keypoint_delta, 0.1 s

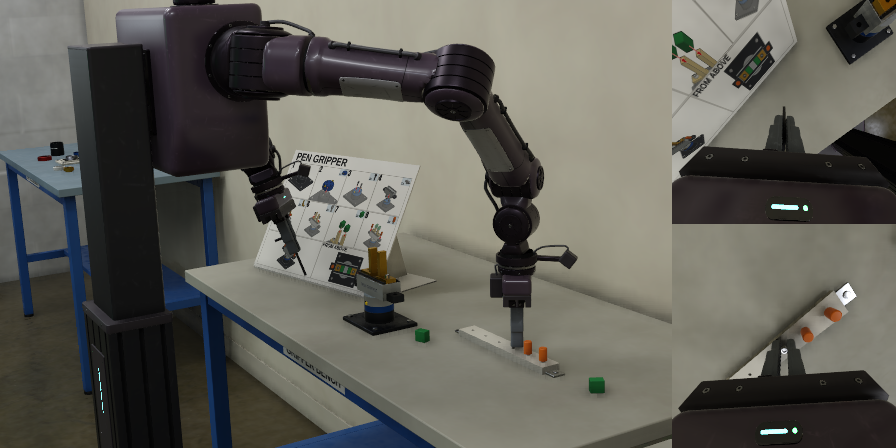R 285 589 1648, 0 100 0, -16 0 -99, 9. L -115 511 2060, 33 94 -8, -22 -1 -98, 5. Base. Camera 621, -1 22 98, 100 5 0

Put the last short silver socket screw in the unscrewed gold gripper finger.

R500489501498500490501500508 L500500500501500505499500496 B500500500
